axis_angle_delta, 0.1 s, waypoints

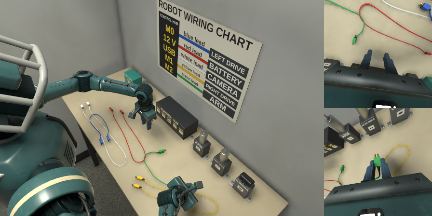R 461 -283 107, 68 15 -72, -1 -98 -22, 17. L 499 86 131, 0 1 -100, -1 100 1, 34. Base. Camera 123 -541 954, 43 57 -70, 80 -61 0

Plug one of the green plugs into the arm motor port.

right position: -0.4 -7.9 0.5; rotation: -1.00 -0.10 0.01 8.9; gripper: 0.0
left position: 0.0 0.0 -0.1; rotation: -0.97 -0.17 -0.18 0.1
base: 0.0 0.0 0.0
